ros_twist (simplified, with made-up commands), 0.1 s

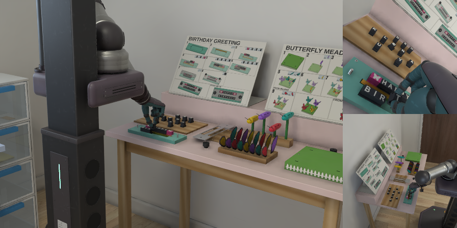R 368 54 56, 14 0 -99, 99 -2 14, 2, tips 15 35 124, 16 59 125, 7 45 63, -10 42 56, -22 41 51. Base. Camera -1005 -1055 589, 77 57 -27, 60 -80 2

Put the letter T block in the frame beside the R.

twist: {linear: {x: 0.001, y: 0.000, z: -0.040}, angular: {x: 0.00, y: 0.00, z: 0.00}}
gripper: {position: 0.000}
thumb: {thumb_x: 0.000, thumb_y: 0.000, thumb_z: 0.000}
index: {index_x: 0.000, index_y: 0.000, index_z: 0.000}
middle: {middle_x: 0.000, middle_y: 0.000, middle_z: 0.000}
ring: {ring_x: 0.000, ring_y: 0.000, ring_z: 0.000}
little: {little_x: 0.000, little_y: 0.000, little_z: 0.000}
cmd_vel: {linear: {x: 0.000, y: 0.000}, angular: {z: 0.00}}
